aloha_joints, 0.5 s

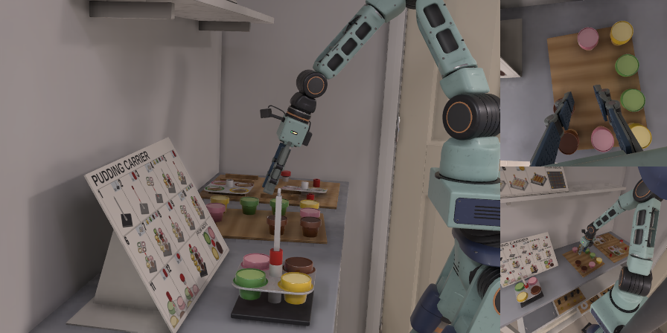R joints 52 29 46 123 -38 21 11, 508 -70 124, 34 6 -94, 17 -99 0, 42. Torso joints 406. Base. Camera 368 1407 474, 13 -97 -20, -99 -14 3
[0.900, 0.501, 0.797, 2.152, -0.662, 0.359, 0.196, 0.31, 0.406, 0.000, 0.000, 0.000]

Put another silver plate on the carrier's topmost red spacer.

[1.001, 0.700, 0.773, 1.869, -0.679, 0.489, 0.063, 0.31, 0.407, 0.000, 0.000, 0.000]
